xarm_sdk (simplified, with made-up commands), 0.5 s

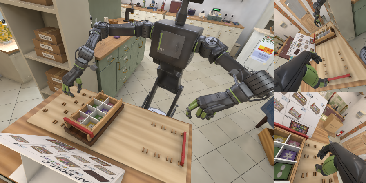R 642 -280 147, 0 0 -100, 98 -21 0, 22, tips 15 28 124, 24 65 126, 7 65 126, -10 40 66, -21 39 59. L 481 319 252, 0 0 -100, -47 88 0, 60, tips 15 -9 125, 24 -84 125, 6 -84 126, -10 -40 66, -21 -39 59. Base. Camera 936 269 647, -67 -37 -64, -55 83 10
right.set_servo_cartesian([642.3, -280.1, 147.4, -180.0, 0.1, 77.8])
right.set_gripper_position(198)
right.move_thumb(15.1, 28.0, 124.3)
right.move_index(23.6, 65.3, 125.6)
right.move_middle(6.8, 65.4, 125.6)
right.move_ring(-10.1, 39.9, 65.6)
right.move_little(-21.5, 39.0, 59.3)
left.set_servo_cartesian([480.8, 319.5, 251.6, 180.0, 0.1, -152.1])
left.set_gripper_position(535)
left.move_thumb(14.9, -8.7, 124.6)
left.move_index(23.5, -84.0, 125.4)
left.move_middle(6.1, -84.3, 125.5)
left.move_ring(-9.8, -40.3, 65.8)
left.move_little(-21.5, -38.8, 59.4)
base.move(0.0, 0.0, 0.0)

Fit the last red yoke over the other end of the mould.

right.set_servo_cartesian([641.7, -291.4, 152.5, -179.8, 0.2, 83.4])
right.set_gripper_position(197)
right.move_thumb(14.7, 28.1, 124.4)
right.move_middle(6.8, 65.5, 125.7)
right.move_ring(-10.1, 40.0, 65.8)
right.move_little(-21.2, 39.0, 59.3)
left.set_servo_cartesian([485.2, 322.6, 227.9, 179.9, 0.0, -154.4])
left.set_gripper_position(375)
left.move_thumb(14.9, -19.7, 124.6)
left.move_index(23.5, -72.0, 125.4)
left.move_middle(6.1, -72.3, 125.5)
left.move_ring(-9.8, -40.3, 65.7)
left.move_little(-21.3, -38.8, 59.4)
base.move(0.1, 0.0, 0.0)
